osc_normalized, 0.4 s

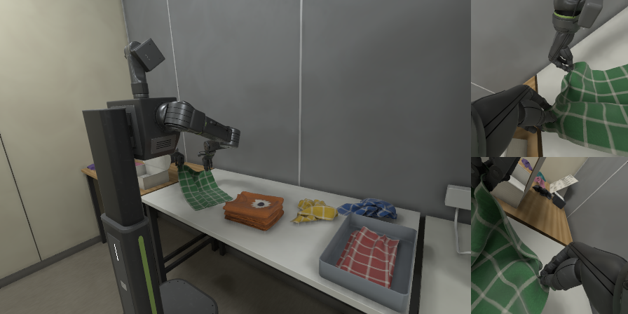R 506 135 107, 0 0 -100, 44 90 0, 0, tips 12 33 105, 19 41 105, 5 42 106, -10 38 102, -23 40 92. L 362 212 153, -3 -3 -100, -98 -19 4, 0, tips 14 -42 104, 17 -48 107, 3 -37 105, -11 -38 102, -23 -40 91. Base. Camera -468 -900 547, 75 61 -25, 61 -79 -6

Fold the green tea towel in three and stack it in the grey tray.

[0.076, -0.179, 0.244, 0.007, 0.000, -0.172, 1.00, 0.000, 0.000, 0.000, 0.000, 0.000, 0.000, 0.000, 0.000, 0.000, 0.000, 0.000, 0.000, 0.000, 0.000, 0.000, 0.149, 0.030, 0.154, -0.025, 0.038, -0.045, 1.00, 0.000, 0.000, 0.000, 0.000, 0.000, 0.000, 0.000, 0.000, 0.000, 0.000, 0.000, 0.000, 0.000, 0.000, 0.000, 0.000, 0.000, 0.000]
